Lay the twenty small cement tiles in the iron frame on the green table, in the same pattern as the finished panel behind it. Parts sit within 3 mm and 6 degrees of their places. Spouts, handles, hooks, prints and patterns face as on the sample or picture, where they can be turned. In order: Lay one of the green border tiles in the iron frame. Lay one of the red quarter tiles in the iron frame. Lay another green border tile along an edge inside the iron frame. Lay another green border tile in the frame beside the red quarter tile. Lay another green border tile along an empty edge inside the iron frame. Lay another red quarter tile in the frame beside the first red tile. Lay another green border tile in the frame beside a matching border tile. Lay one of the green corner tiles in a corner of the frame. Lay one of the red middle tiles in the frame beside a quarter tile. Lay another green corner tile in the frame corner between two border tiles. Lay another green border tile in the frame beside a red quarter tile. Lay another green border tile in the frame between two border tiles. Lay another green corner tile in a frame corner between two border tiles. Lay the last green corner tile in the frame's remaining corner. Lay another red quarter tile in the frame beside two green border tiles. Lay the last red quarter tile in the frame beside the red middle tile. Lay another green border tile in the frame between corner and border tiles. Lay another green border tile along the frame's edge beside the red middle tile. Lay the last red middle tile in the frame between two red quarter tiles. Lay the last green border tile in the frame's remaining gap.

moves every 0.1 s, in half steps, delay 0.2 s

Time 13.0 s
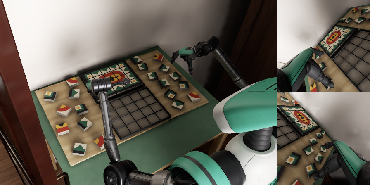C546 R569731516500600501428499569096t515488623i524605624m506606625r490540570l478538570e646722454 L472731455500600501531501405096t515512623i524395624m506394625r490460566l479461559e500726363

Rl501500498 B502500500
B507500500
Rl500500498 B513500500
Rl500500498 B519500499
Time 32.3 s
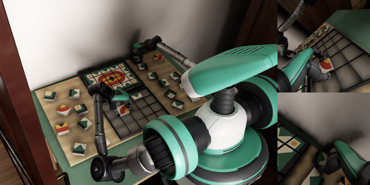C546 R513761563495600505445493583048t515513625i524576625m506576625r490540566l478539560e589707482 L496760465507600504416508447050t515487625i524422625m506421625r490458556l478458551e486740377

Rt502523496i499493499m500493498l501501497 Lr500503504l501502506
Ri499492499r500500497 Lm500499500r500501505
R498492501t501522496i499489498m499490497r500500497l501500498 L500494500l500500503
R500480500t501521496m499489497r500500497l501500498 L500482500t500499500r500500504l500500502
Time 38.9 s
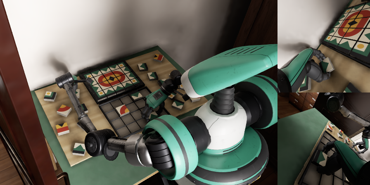C546 R534760457494600494415492447057t515510624i524582625m506582625r490541559l478541553e636735473 L433761489500600502512502401045t515484624i523423625m506423625r490460564l479461558e479725395

R501484497l500500502 L500480500
R502472499r500500502 L502468499500502500500r500500497
R503464501r500500502 L506460498t501479496m500510497r500500497l500500498
R509466507502494499500l501500502 L517460495500510500500
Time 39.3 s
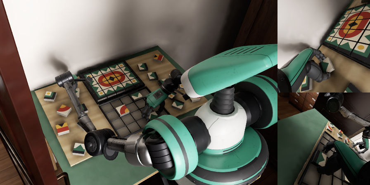C546 R534758457494600494415492447057t515511624i524582625m506583625r490541563l478539557e636735474 L433759489500600502512502401044t515484624i523425625m506425625r490460561l479460555e479725395

R524476516502488499500r500499501 L539470490500524500500r500499497l500500498
R539486525502482499500r500499501 L565484484500536500500
R551492533501476497500 L585492480500548500500
R557496537501474497500 L595496478500556500500i500510498r499499499l500499499
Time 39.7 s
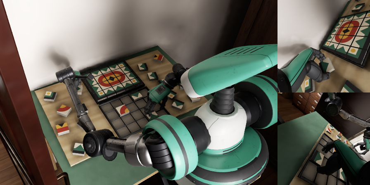C546 R537752459495600495419493442057t515511624i524582625m506583625r490541565l479539559e636732476 L439752488500600502499502400044t515484624i523425625m506425625r490460558l479460553e478724394

R557498539503472497500 L597498477499558498500
R557500537503472497500 L598500476499556498500
R557500539504472498500 L598500476499558498500m500510498r500498499l500499499
R559504538504472498500 L598500476499558498500
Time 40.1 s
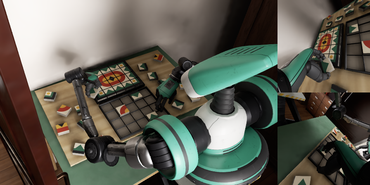C546 R550751468497600496432495427057t515511624i524582625m506583625r490540566l479539559e643728478 L460751483500600502460502408044t515485624i524425625m506425625r490459557l478459551e480729390

R558506536503472497500 L598500476499556498500
R551508533501476497500 L589504480499550498500
R539510527502480499500 L569506484500540500500
R525512518502488499500 L546506490500528500500
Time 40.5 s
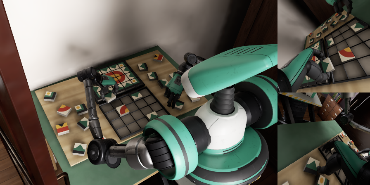C546 R562752476498600498449497414057t515511624i524582625m506583625r490540566l479539559e649724479 L481751478501600502426502433044t515484624i524425625m507425625r490457556l478458551e482731390

R511510506501494497500 L522504495499514498500
R503506501 L508502499
R500502500 L502500499
hold
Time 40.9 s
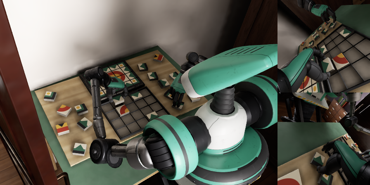C546 R567754479499600498456498410057t515511624i524582625m506583625r490540566l479539559e652723479 L489753477501600501416502446044t515484624i524425625m507425625r490457556l478458551e484733391

hold
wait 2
R502510499 L498510501
R502520499 L497522499
R502524499 L499528498500498500500
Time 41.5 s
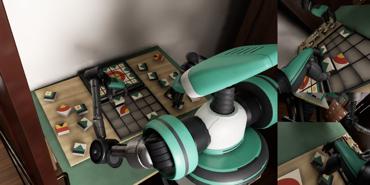C546 R567755479499600498456498410057t515511624i524582625m506583625r490540566l479539559e652723479 L489753477502600501416502446044t515484624i524425625m507425625r490457556l478458551e484733391

R500524500 L500526500
R500518500 L500520500
R499512498 L500512500
hold
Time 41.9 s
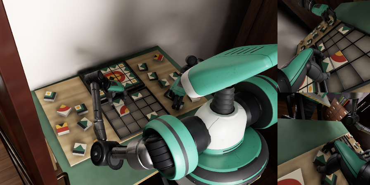C546 R567760479500600498456498410057t515511624i524582625m506583625r490540566l479539559e652724477 L489759477502600501416502445044t515484624i524425625m507425625r490457556l478458551e485734389

hold
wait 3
Rt500505500i500495500m500495500 Lt501489499i499505500m500505499
Lt500499500i500501500m500501500
Ri500495500m500495500 Lt500501500i500499500m500499500
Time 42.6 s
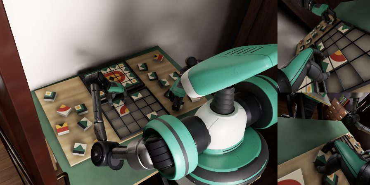C546 R567761479499600498456498410057t515511624i524582625m506583625r490540566l479539559e652724477 L489760477502600501416502445044t515484624i524425625m507425625r490457556l478458551e485735389

Rt500504500i500495500m500495500 Lt500501500i500498500m500498500
Rt500499500i500495500m500495500 Lt500501500i500498500m500498500
Rt501503500i500499500m500499500 Lt500502500i500497500m500497500
Rt501511499i499497500m500497499r500500498l500500499 Lt500504500i500495500m500495500r500502504l500501503
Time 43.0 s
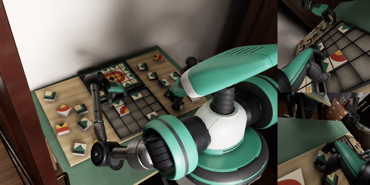C546 R567761479499600498456498410048t515514625i524577626m506577625r490540566l479539559e652724477 L489760477502600501416502445049t515487624i524423625m507423626r490457556l478458551e485735389

Rt502521497i499494499m500494498r500500497l500500497 Lt500503500r500501504
Rt501522496i499491498m500492497l501500497 Lt500501500r500502507l501502506
Rt501521496i499488498m500489497r500500497 Ll500501503
R500492500r500500497l501501498 L500494500r500500504
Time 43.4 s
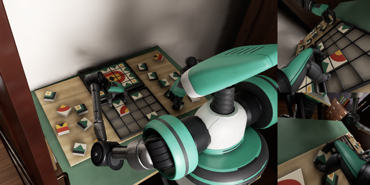C546 R567761479499600498456498410046t515516624i523577626m506576625r490540564l478539557e652724477 L489760477502600501416502445057t515490624i524418625m507418626r490458559l478459553e485735389

R500480500l500500498 L500484500r500500502l500500502
R500468500t501521496r500500497l500500498 L499472498r500500502
R499462498l500500498 L495464498
R492464497500506500500r500501497l500501498 L480466493500494500500r500500502l501500502
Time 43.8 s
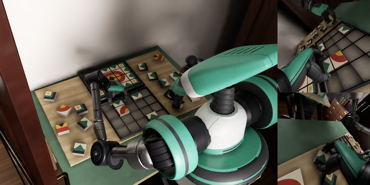C546 R567758479499600498456498410045t515516624i524576625m506576625r490540561l479540555e652724477 L489758477502600501416502445056t515489624i524418625m507417626r490459564l478460557e485734389

R479472496500512500500 L456476488500486500500r500501501
R467482494500518500500 L430486482500478500500
R458492492500524500500r500501498l500501498 L406494476500472500500
R453496491501528502500 L394498475500470500500
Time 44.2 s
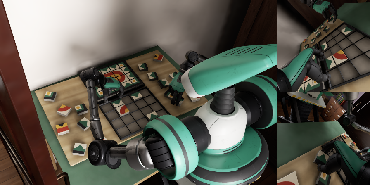C546 R564752479499600498450498413045t515516624i524576625m506576625r490541558l478541553e651723479 L482751475501600501420502439056t515489624i524418625m507417626r490460566l479460559e482732389

R450498490501528502500 L392500474500468500500
R450498490500528500500 L392500474498468501500
R450498490498528501500r500502499e477506503 L392502474498468501500
R451500492499528503500 L393504473500468500500
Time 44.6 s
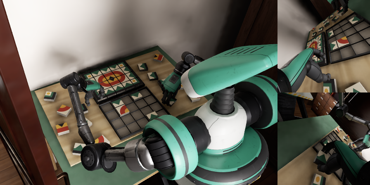C546 R554751477499600499434499425045t515516624i524576625m506576625r490542556l478542551e646725479 L459751469501600502437502423056t515489624i524418625m507417626r490460566l479460559e477729383

R453502491501528502500 L394506475501468502500
R458502492501524502500 L406508478501472502500
R467502494501520502500 L425508481501478502500
R479504496500512500500 L452510488498486501500
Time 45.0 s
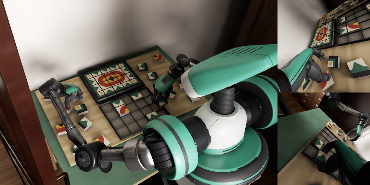C546 R543751475499600498420498441045t515516624i524576625m506576625r490543555l478542551e641727480 L436752463501600502457502410056t515489624i524418625m507417626r490460566l479460559e473725380

R490504498500506500500 L479510496
L496506500501498502500
L500502500
hold
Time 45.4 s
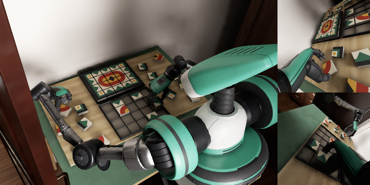C546 R539752474499600499415498448045t515516624i524576625m506576625r490543555l478542551e638728479 L427754461501600502465502406056t515489624i524418625m507417626r490460566l479460559e471722381

hold
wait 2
R500510500 L502510499
R499520498 L499520498
R499522498 L499524498
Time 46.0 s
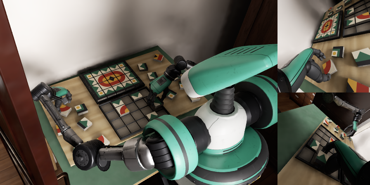C546 R539752474498600499415498447045t515516624i524576625m506576625r490543555l478542551e638728479 L427754461500600502466502406056t515489624i524418625m507417626r490460566l479460559e471722380

R500520500 L500522500
R500518500 L500518500
R500512500 L502512499
hold
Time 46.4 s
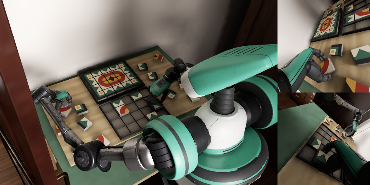C546 R539757474498600499415498447045t515516624i524576625m506576625r490543555l478542551e638730478 L426759461501600502466502406056t515489624i524418625m507417626r490460566l479460559e472724380

L500500500
hold
hold
hold
Rt501511498i500494499m500495499 Lt500495500i500505500m499506500
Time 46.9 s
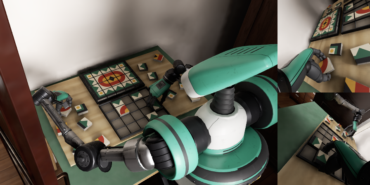C546 R539759474499600499415498447045t514516624i524576625m506576625r490543555l478542551e638730478 L426761461500600502466502406056t515489624i524418625m507417626r490460566l479460559e472724380

Rt501500500i500499500m500499500
Rt500499500i500501500m500501500 Lt500495500i500505500
Rt500499500i500502500m500502500 Lt500496500i500505500m500506500
Rt500499500i500503500m500503500 Lt500501500i500505500m500501500
Rt500497500i500503500m500503500 Lt500497500i500501500m500502499
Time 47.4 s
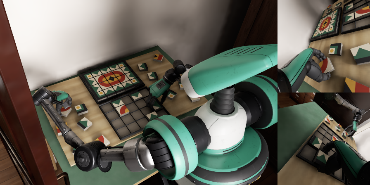C546 R539759474499600499415498447048t515514624i524577626m506577625r490543555l478542551e638730478 L426761461500600502466502406048t515486624i524422625m506423626r490460566l479460559e472724380

Rt500495500i500505500m500504500r500498504l500499503 Lt501488498i499503499m500504498r500499498l500500499
Rt500495500 Lt502480497i499506499m500508498r500500497l500500497
Rr500498507l501498506 Lt502478496i499509498m500509497
Rt501500500m500501500r500500504l501499504 Lt501479496i499511498m500511497r500500497
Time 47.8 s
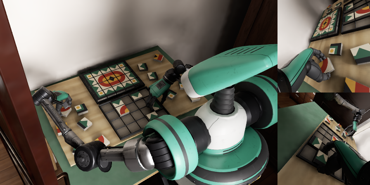C546 R539759474498600499415498447055t515511624i524581626m507581625r490542557l478541552e638730478 L426761461500600502466502406046t515485624i524424625m506424625r490460565l479460559e472724380

R500494500r500499503 L500492500r500500497l501499498
R500486500t500501500r500500502l500500502 L500480500l501499498
R502476499t500501500 L502468499r500500497l501499498
R503470503r500500502l500500502 L506462500l500500498
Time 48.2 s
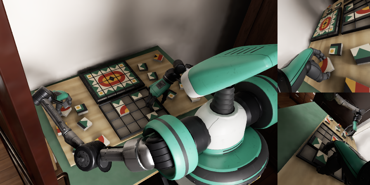C546 R539758474498600499415498447058t515510624i524583626m507582625r490541563l479540557e638730478 L426760461500600502466502406044t515484624i524424625m506424625r490460561l479460555e472724380

R509472516500498500500r500500502 L523464497500504500500
R516480534 L547472493500512500500r500499497l500500498
R528488556500498500500r500499501l501500501 L572482492500518500500
R538492571 L595490489500524500500
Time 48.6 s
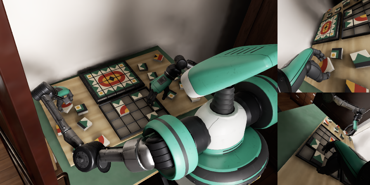C546 R539753476498600499415498447058t515510624i524583626m507582625r490541565l478539559e638728479 L429753461500600502464502407044t515484624i524424625m506424625r490460559l479460553e472723379

R542496580500498500500 L608496488499526498500r499499499l500499499
R544498584502496499500 L612498488499526498500
R544500584502496499500 L614498487499528498500
R542498584500496500500 L614500487499528498500r500498499
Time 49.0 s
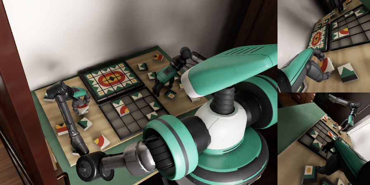C546 R548751492498600499416498445058t515510624i524583626m507582625r490540566l479539559e642725481 L451751459500600502447502415044t515484624i524424625m506424625r490459557l479459552e475729373

R541498583 L614500487499528498500
R543500582500498500500 L614498487499528498500e526526494
R543504582502498499500 L615500489501528497500
R541504583502496499500 L611502491502528499500
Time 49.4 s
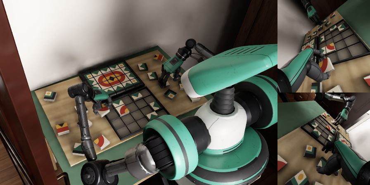C546 R557751511498600498418497443058t515510624i524583626m507582625r490540566l479539560e643721483 L476751456500600501431501428044t515484624i524424625m506424625r490457556l478458551e479735368

R536508572 L598502492500524500500
R528510556 L577504492499520498500
R520512537 L552506494499514498500
R510510518 L524504496
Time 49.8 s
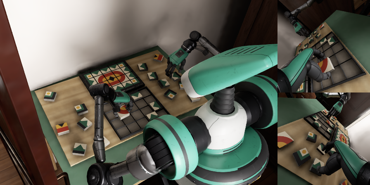C546 R565753528498600499419497441058t515510624i524583626m507582625r490540566l479539560e640717486 L498751454501600501418501443044t515484624i524424625m506424625r490457556l478458551e484739369

R502506504 L508502499
hold
R500500500500498500500
R500500500
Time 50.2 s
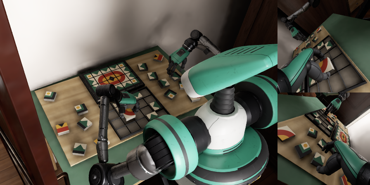C546 R567754531498600499419498441058t515510624i524583626m507582625r490540566l479539560e638716487 L503753454501600501416502446044t515484624i524424625m506424625r490457556l478458551e485741369

hold
hold
hold
R501510502 L500512500
R501520502 L500524500
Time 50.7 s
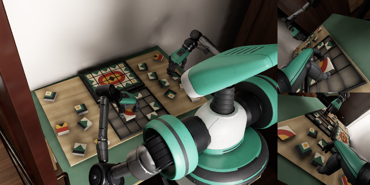C546 R567755531498600499419498441058t515510624i524583626m507582625r490540566l479539560e638716487 L503753454501600501416502446044t515484624i524424625m506424625r490457556l478458551e485741369

R500526500 L498528501
R502524499 L498524501
R502518499 L500518500
R500510500 L502512499
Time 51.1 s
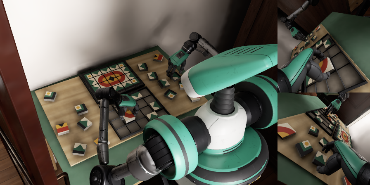C546 R567759532498600499419498441058t515510624i524583626m507582625r490540566l479539560e638717486 L503758454501600501416502446044t515484624i524424625m506424625r490457556l478458551e486741368

R500504500 L502506499
hold
hold
hold
